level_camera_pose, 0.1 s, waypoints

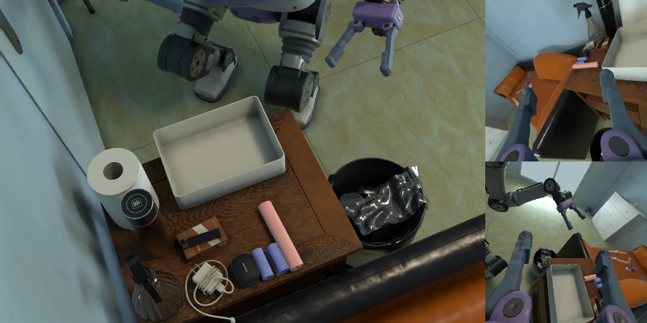R -188 808 806, 95 31 -6, 2 -24 -97, 100. L 136 937 708, -41 26 -87, -81 33 48, 100. Camera 1157, -8 88 48, 100 9 0
R453702451595531494502476403100 L534734427459526413419533548100

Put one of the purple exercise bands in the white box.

R453709451 L534741427
